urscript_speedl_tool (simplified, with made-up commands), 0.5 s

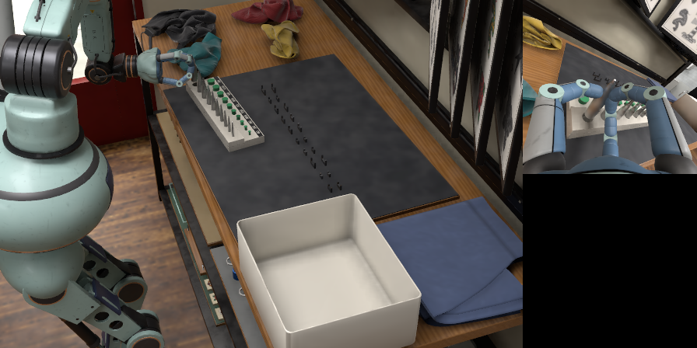R -213 1044 1794, 100 2 0, 0 -2 -100, 5, tips 0 -20 133, 6 3 132, -4 4 133. Base. Camera 1151, -2 62 78, 100 3 0

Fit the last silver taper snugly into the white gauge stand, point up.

speedl(in_tool([-0.019, -0.001, 0.001, 0.00, 0.00, 0.00]), a=5)
rq_move(241)
set_thumb([0.000, 0.000, 0.000])
set_index([0.000, 0.000, 0.000])
set_middle([0.000, 0.000, 0.000])
set_base([0.000, 0.000, 0.000])
